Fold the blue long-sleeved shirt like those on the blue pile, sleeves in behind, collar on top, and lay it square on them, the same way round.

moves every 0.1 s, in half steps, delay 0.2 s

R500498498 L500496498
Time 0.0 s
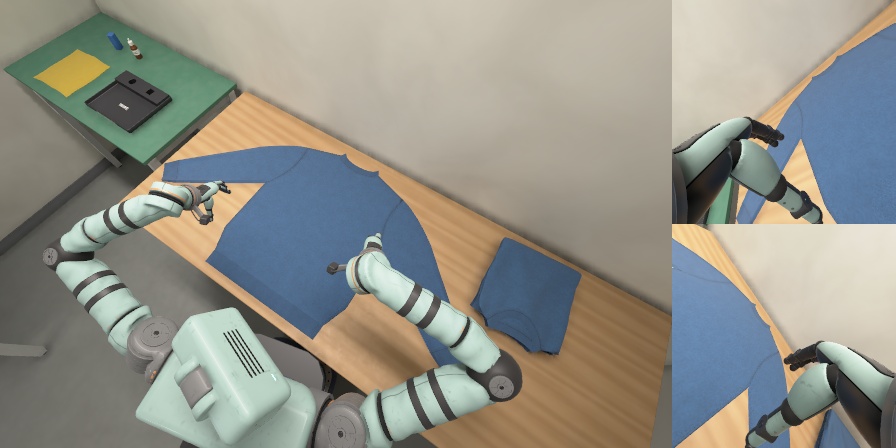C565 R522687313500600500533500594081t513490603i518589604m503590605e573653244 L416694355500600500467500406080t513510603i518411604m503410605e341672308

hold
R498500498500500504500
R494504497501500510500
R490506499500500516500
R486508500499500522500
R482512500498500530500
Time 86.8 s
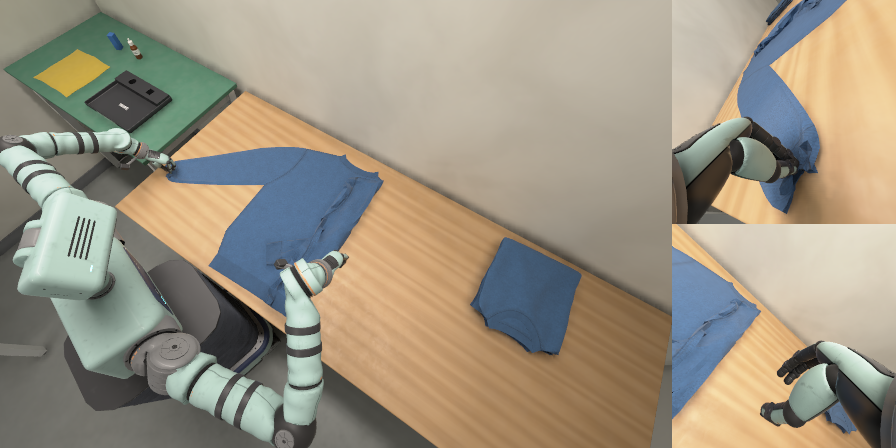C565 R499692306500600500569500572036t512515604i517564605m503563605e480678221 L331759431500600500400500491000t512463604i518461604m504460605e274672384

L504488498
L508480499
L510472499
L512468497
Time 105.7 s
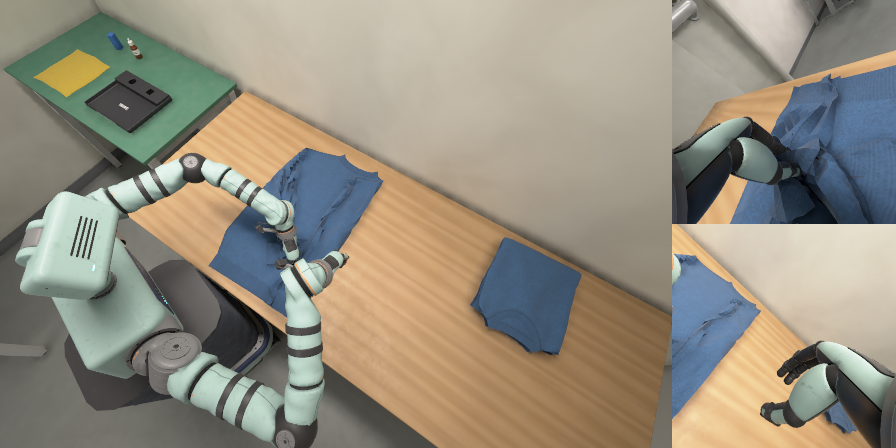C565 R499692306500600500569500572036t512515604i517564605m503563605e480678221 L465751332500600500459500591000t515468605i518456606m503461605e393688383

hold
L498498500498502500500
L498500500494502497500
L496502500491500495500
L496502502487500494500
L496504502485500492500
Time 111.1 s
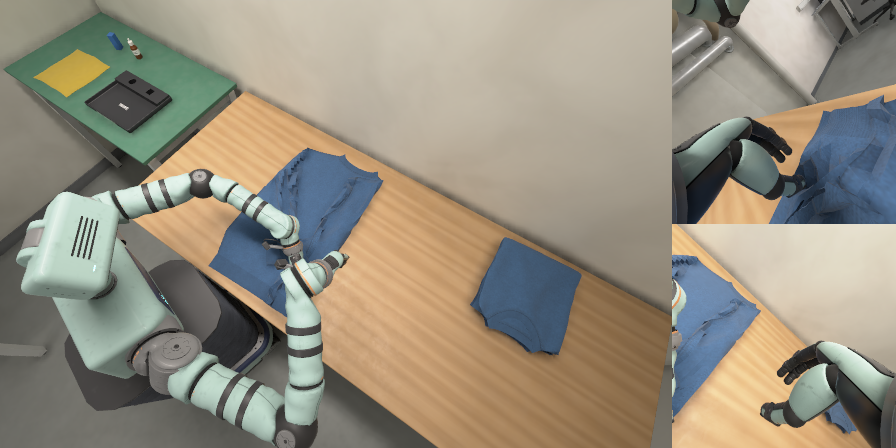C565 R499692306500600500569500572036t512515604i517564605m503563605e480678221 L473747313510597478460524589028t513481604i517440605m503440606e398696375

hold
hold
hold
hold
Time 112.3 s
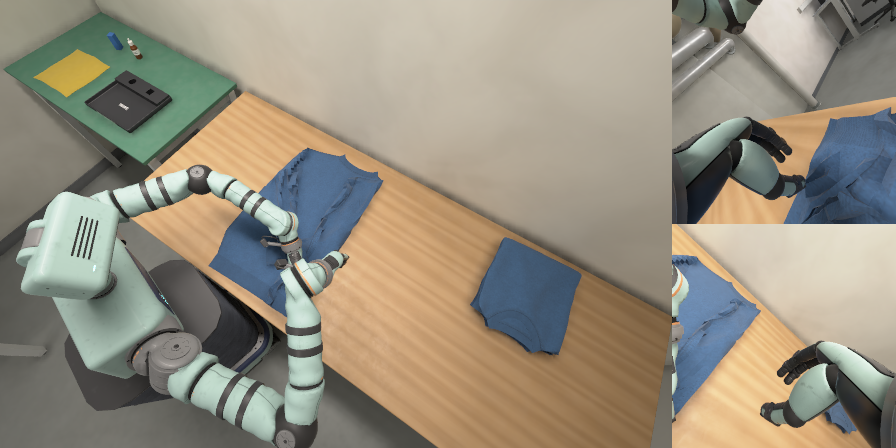C565 R499692306500600500569500572036t512515604i517564605m503563605e480678221 L473742313510597478461524589028t513481604i517440605m503440606e397693377

R494496503500494500500 L476464531503488504500m500489500
R492498503500492500500 L468452544505486505500e473440541
R489498505500490500500 L461446554507482505500
R487498505500488500500 L457440559509480507500
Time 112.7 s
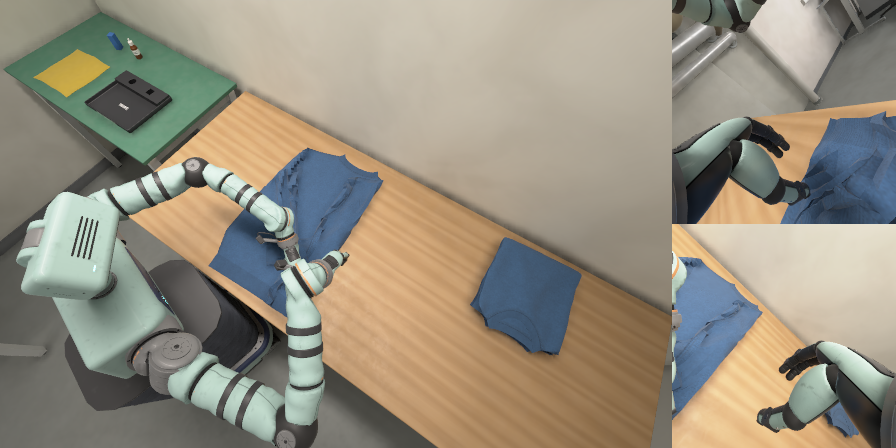C565 R498692306500600500567500574052t512508604i517572605m503572605e480678221 L470738317509598480455522587048t513491605i517430605m503430606e395688382

R485498506500488500500 L454440563509480509500
R483498508500488500500 L456442563509480509500
R483498510500488500500 L456448563509478507500e449430524
R482500512500488500500 L454454565509478507500e447434520
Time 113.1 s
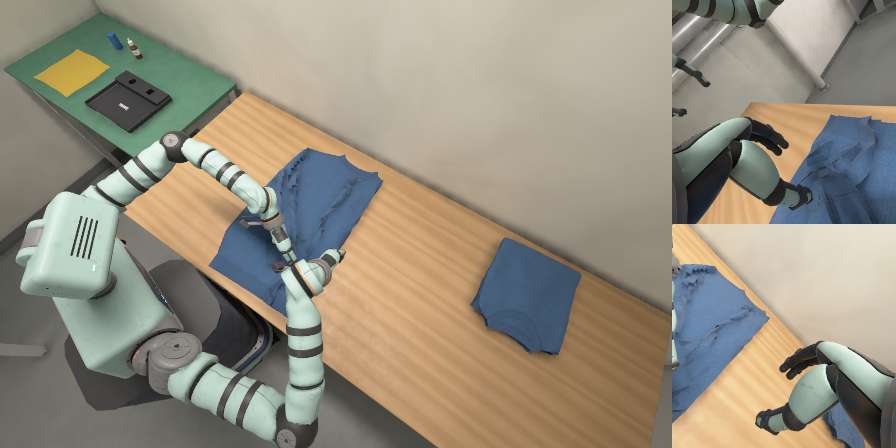C565 R497693307500600500561500579054t512506604i517573605m503572605e480679221 L463728329508599487443515581053t513494604i517428605m503427606e385670391

R480500512500488500500 L452462565509480509500e446444516
R478500511500488500500e508516515 L452470565509478509500e447456518
R476498513500486498500 L452480565507478507500e443466517
R476500513500484500500 L450492566505480505500
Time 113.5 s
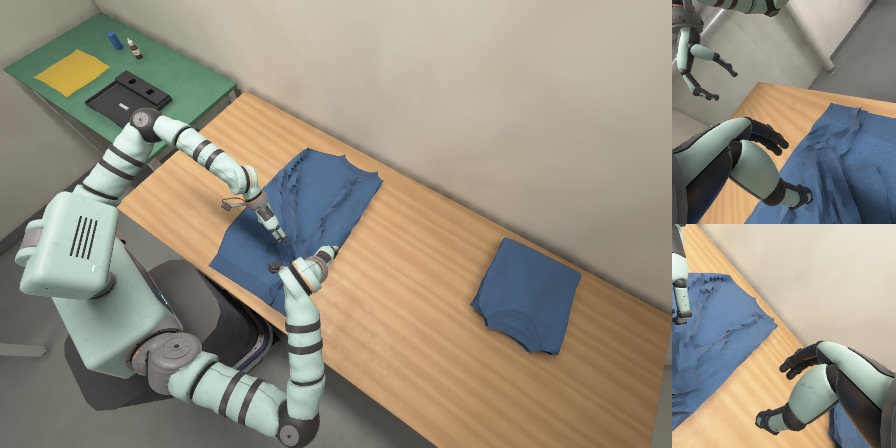C565 R493693310500600500553500585054t512506604i517573605m503572605e481681223 L452717345504600495429506570053t513494604i517428605m503427606e372656396

R476498515500480500500 L449494568503482504500
R472502515500478500500 L447498568502482502500
R470500514500478500500 L447498568502482502500
R468500516500478500500 L447498568502482502500e436498516
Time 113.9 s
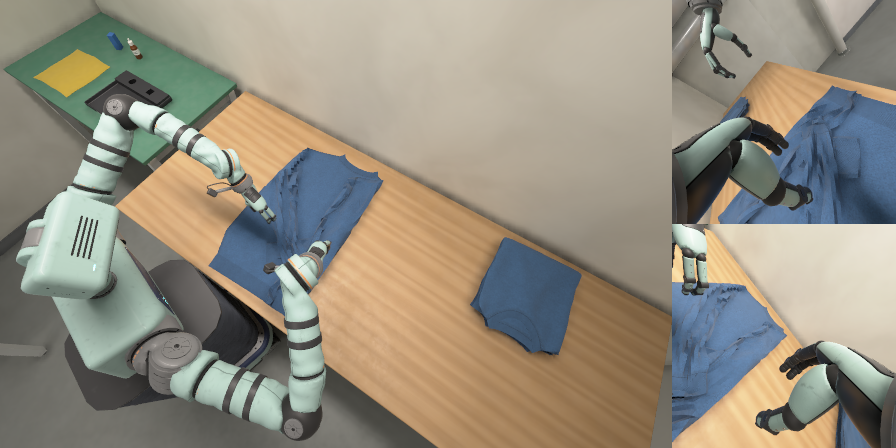C565 R488694313500600500542500591054t512506604i517573605m503572605e482683226 L441715359501600499419501558053t513494604i517428605m503427606e358650401

R464502518500478500500 L447496568500482500500e432500514
R461502519500478500500 L447498568500484500500e434506512
R459502519500478500500 L447498568500484502500
R457504521500476500500 L447498568500482502500
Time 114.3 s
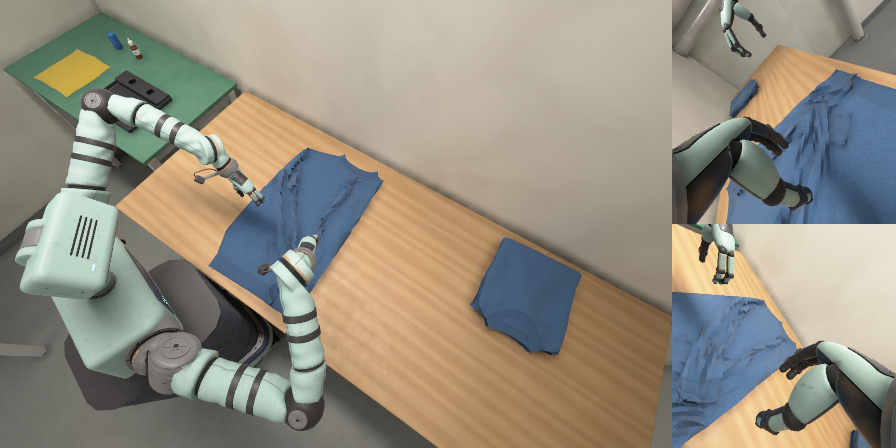C565 R482695317500600500526500597054t512506604i517573605m503572605e483686230 L430715374501600500411501546053t513494604i517428605m503427606e342649405

R455504521500478500500 L446498566502482502500
R453504520500478500500 L446498566502482500500
R449504522500478502500 L445498568500482500500
R447504524500478502500e507522545 L445498570500482500500
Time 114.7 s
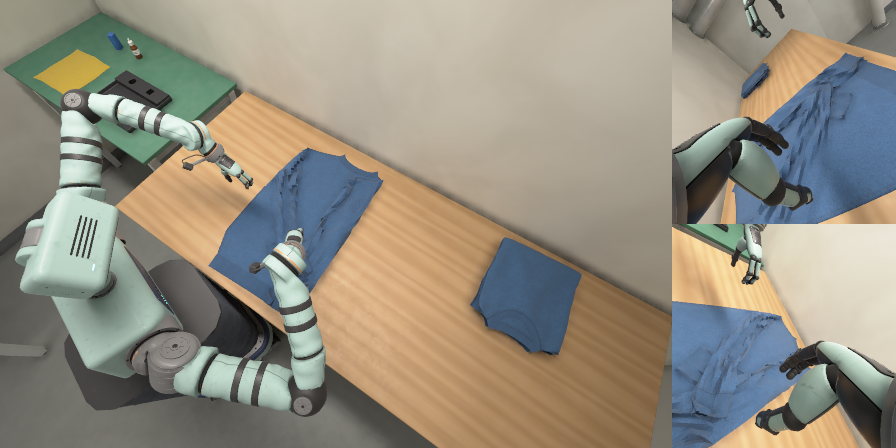C565 R473696321501600500509500600054t512506604i517573605m503572605e485688235 L419715390500600500406500534053t513494604i517428605m503427606e327652407

R446504526502478500500e504520549 L445500570502482502500e451508492
R445506525502476500500e502514547 L445500568502482502500e455508490
R441506525500476500500e500512550 L444498566500482500500e455512488
R438506527500478500500 L443498568500482500500
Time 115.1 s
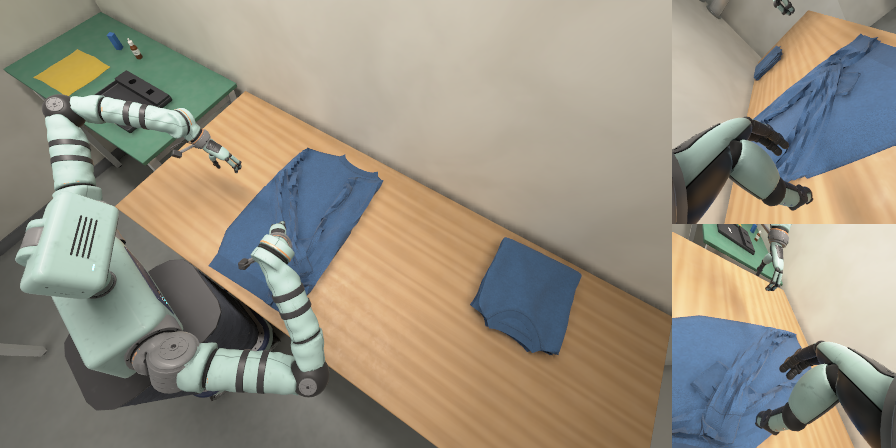C565 R461698327500600500492500600054t512506604i517573605m503572605e486691244 L407715405500600500402500520053t513494604i517428605m503427606e313655405

R436504528500478500500 L443498570502482502500
R434508528500478502500 L443500570502482502500
R432508528502478502500 L443500568502482500500
R430506530502478500500e488516565 L443500568500482500500
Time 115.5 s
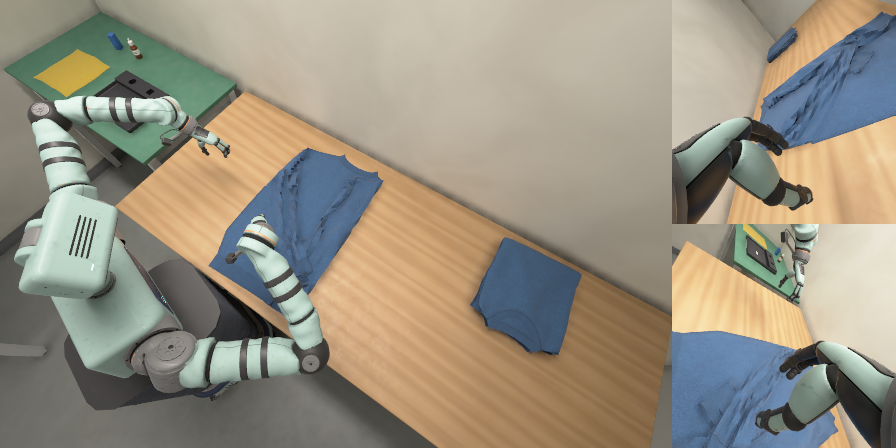C565 R450700332501600500476500597054t512506604i517573605m503572605e486692256 L396715419501600499400501508053t513494604i517428605m503427606e302658402

R428506529500478500500e481516572 L441500569500482500500
R428508531500478500500 L439500569502482500500
R425508533502476502500 L441500569502482502500
R423510533502476502500 L441500569502482502500
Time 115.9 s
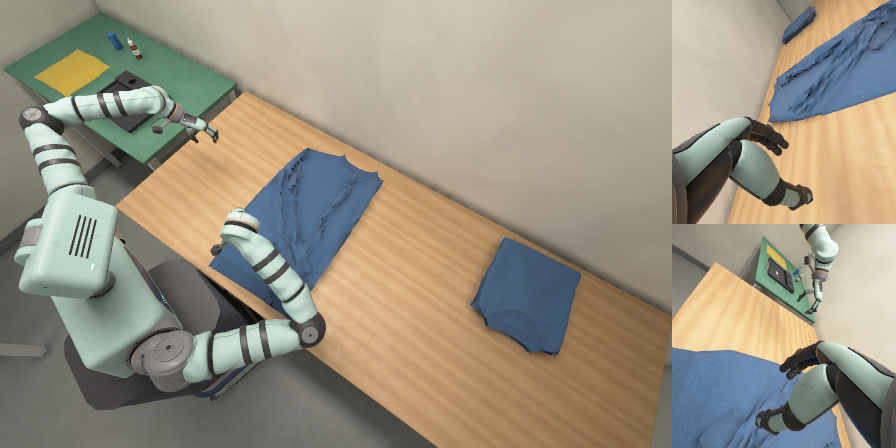C565 R434702339501600500460500592054t512506604i517573605m503572605e483694271 L383716435501600499400501495053t513494604i517428605m503427606e296661400

R421510533502478500500e463514574 L441500569502482500500
R419508532502478500500e459516574 L439500569502482500500
R423508533502480500500e456512567 L442502565502484500500
R430506530502482500500e455512557 L449500558502484500500
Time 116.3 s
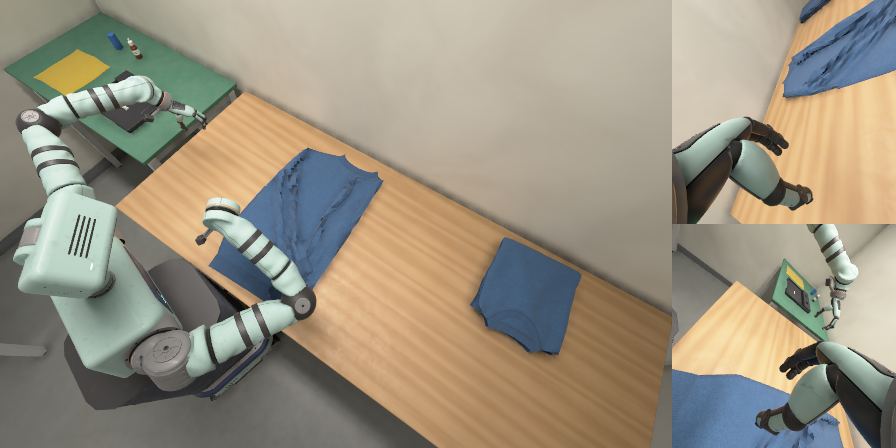C565 R415705348500600500443501582054t512506604i517573605m503572605e476696287 L368717453500600500402500479053t513494604i517428605m503427606e294662399

R443504521502486502500 L458500543502488502500
R460504515502490502500 L470500531502492502500
R479500508502494500500 L484496516502494500500
hold
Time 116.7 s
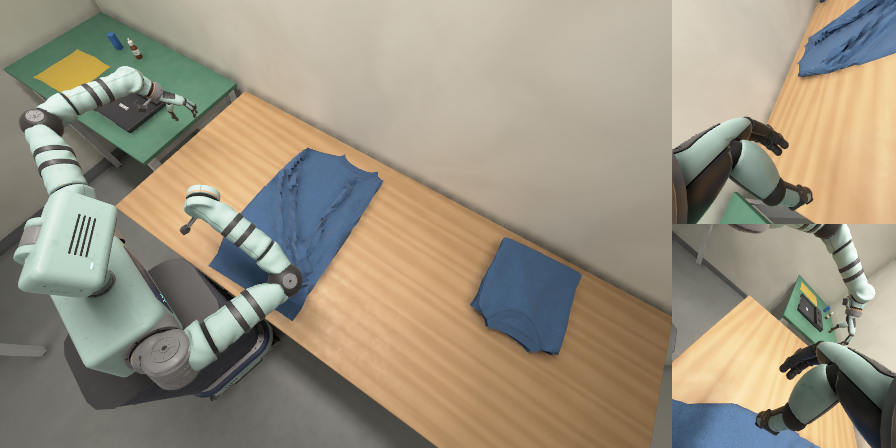C565 R400707355500600500432501573054t512506604i517573605m503572605e467698300 L356718466500600500405500469053t513494604i517428605m503427606e295663400

hold
R500498496500500502500 L500496496500500500500
hold
R498498498500500500500 B500500498
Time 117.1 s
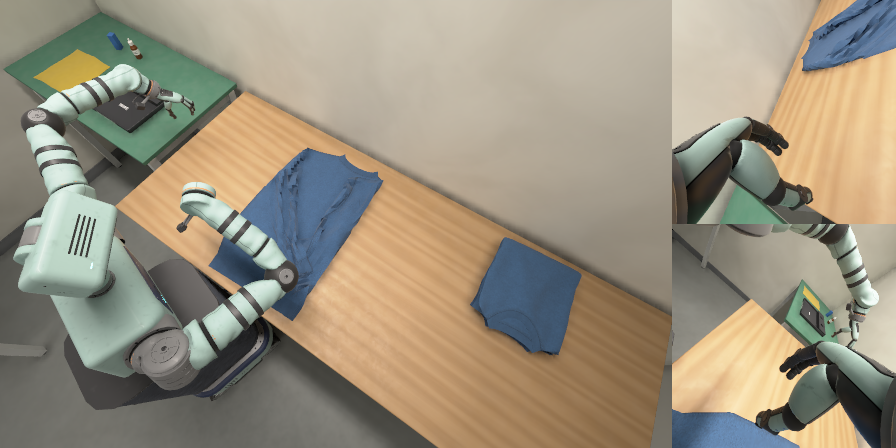C565 R397707357500600500430500571054t512506604i517573605m503572605e465698302 L354719469500600500406500466053t513494604i517428605m503427606e295663400

B500500489
R500496496 B500499475
B500499460
B500498448
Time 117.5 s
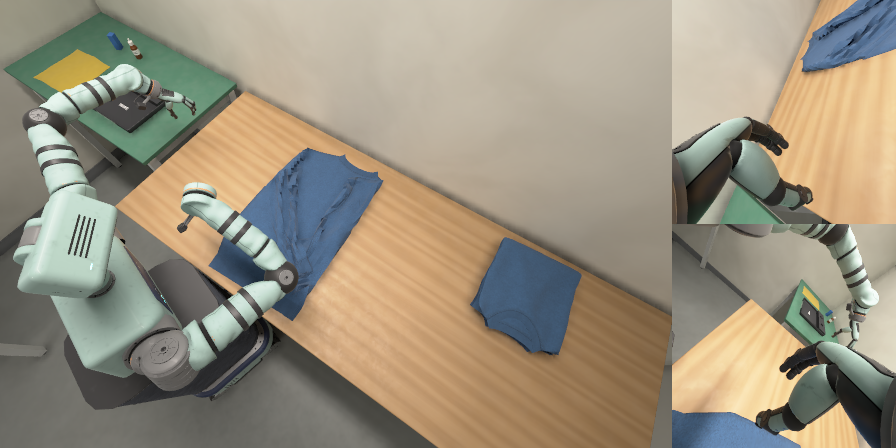C565 R398707356500600500431500572054t512506604i517573605m503572605e465698300 L357719469500600500405500468053t513494604i517428605m503427606e297663401

B500498439
B500498433
B500498430
B500497430
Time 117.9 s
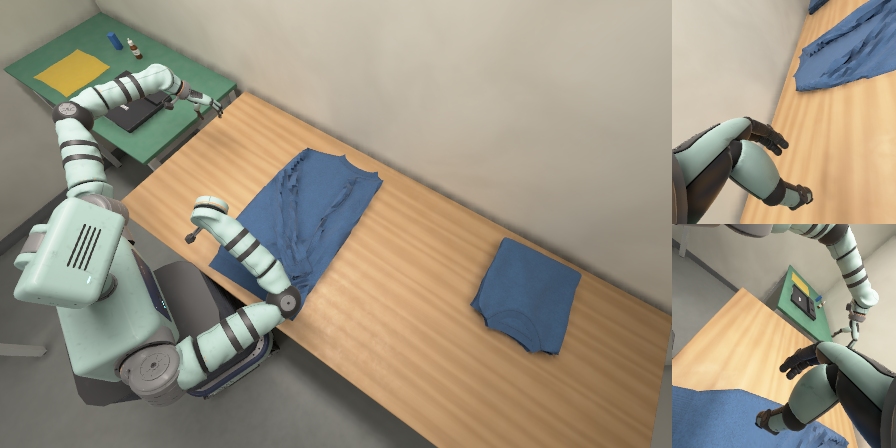C565 R410707348500600500442500582054t512506604i517573605m503572605e468698282 L386719466500600500402500482053t513494604i517428605m503427606e317663408

B500497433
B501498440
B501499450
B500499463
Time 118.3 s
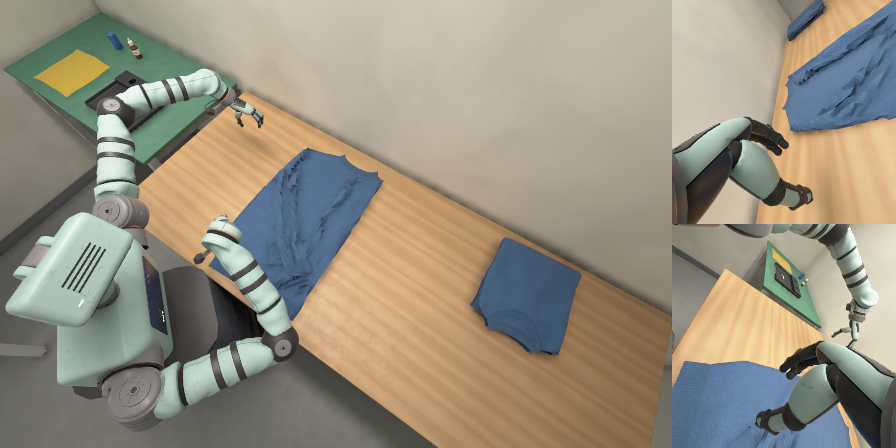C565 R424707334500600500461500592054t512506604i517573605m503572605e466698258 L425719454500600500400500503053t513494604i517428605m503427606e346663412

B500499477
hold
hold
hold
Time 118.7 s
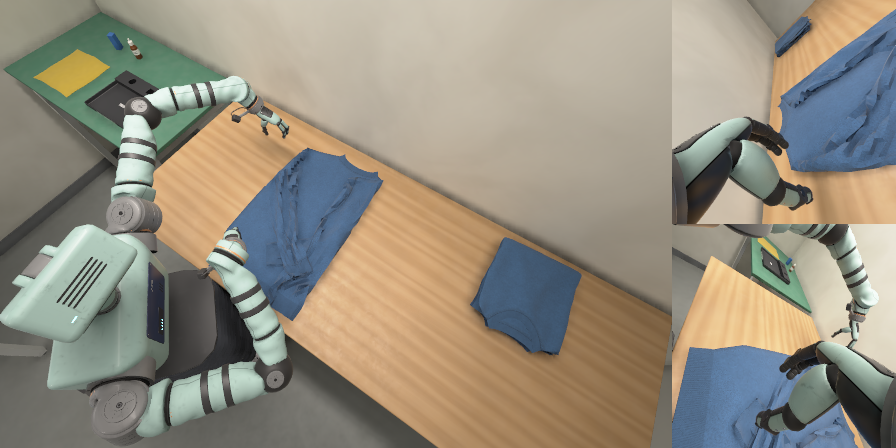C565 R430707326500600500472500596054t512506604i517573605m503572605e464698245 L445719445500600500401500515053t513494604i517428605m503427606e362663412

hold
hold
hold
hold
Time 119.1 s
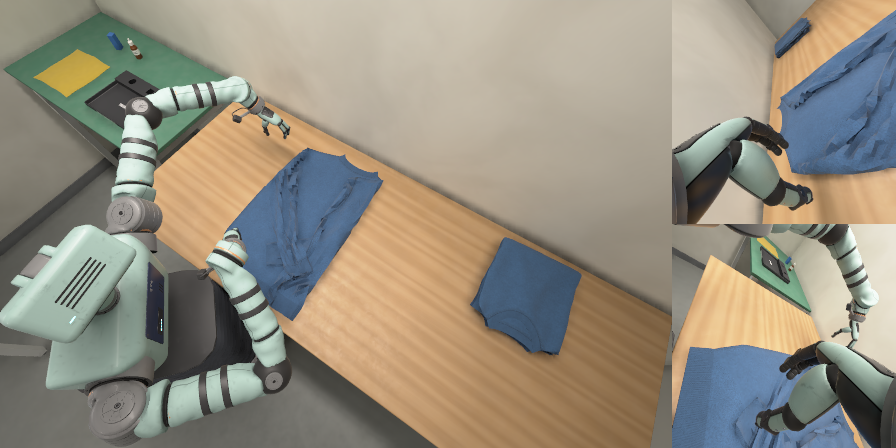C565 R430707325500600500472500596054t512506604i517573605m503572605e464698244 L446719444500600500401500515053t513494604i517428605m503427606e362663412

R496498498 L498496498
R488502503500496500500 L504500498502502498500
R477506507500492500500 L512504499504506498500
R464514512500486500500 L518508502504510497500
R454520515502482500500 L524512505506512497500
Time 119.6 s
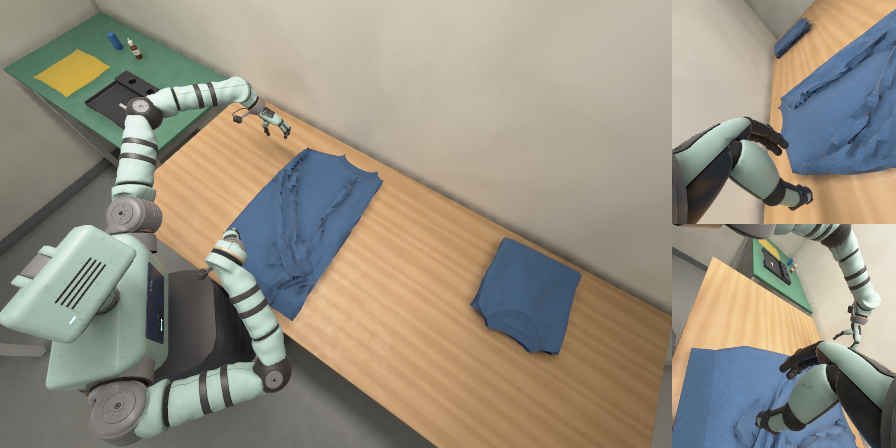C565 R428708326500600500470500595054t512506604i517573605m503572605e463698245 L447719444501600501401501517053t513494604i517428605m503427606e363663412

R447524518502480500500 L528516505509514495500
R445528518502478500500e484520532 L528520503509514495500
R447532518502476500500e489506525 L526522505509514495500
R450536516500476502500e492498519 L526524505509516493500
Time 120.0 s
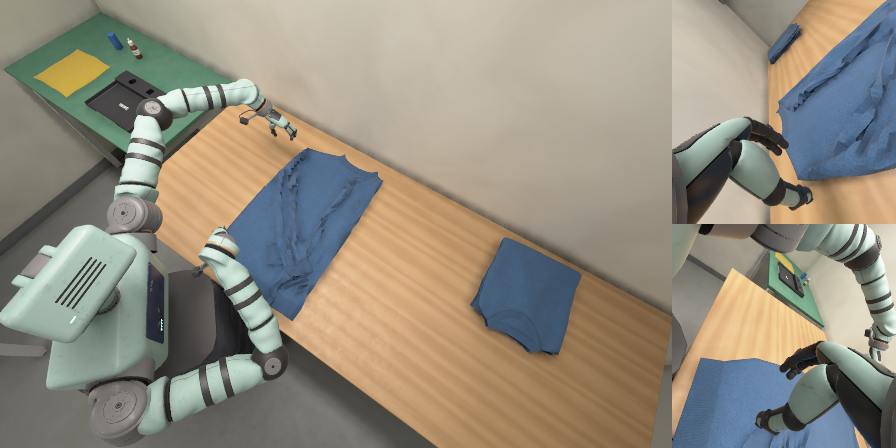C565 R418713330500600500457500590054t512506604i517573605m503572605e461702251 L453723446504600505404502526053t513494604i517428605m503427606e369664412

R454538513500478502500e487512521 L524526503509516493500
R456538513502476500500 L520528502509516495500
R460540511502476500500 L518528504509516495500
R463542508502478500500 L514530504509514495500
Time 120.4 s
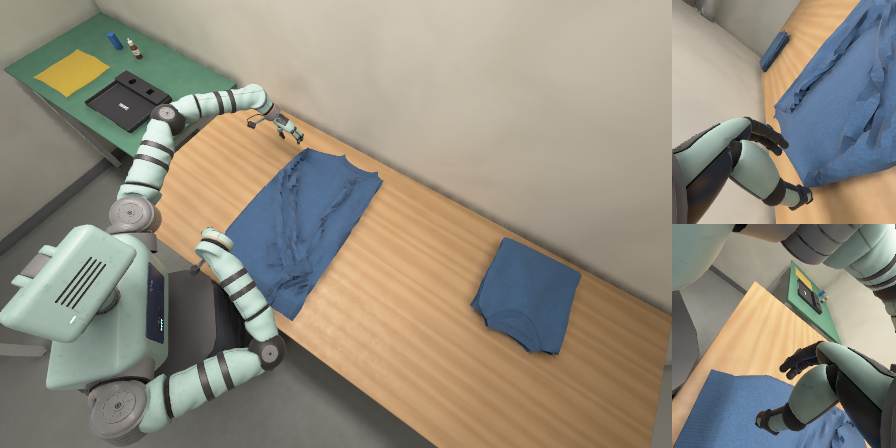C565 R409721333499600500444499583054t512506604i517573605m503572605e458703256 L459729448508599510407504537053t513494604i517428605m503427606e376670413

R467544506502478500500 L512532501509512495500
R469544506502478500500 L510532501507512495500
R469550504500482500500 L508532503507510495500
R471554503500484500500 L506536503506508497500
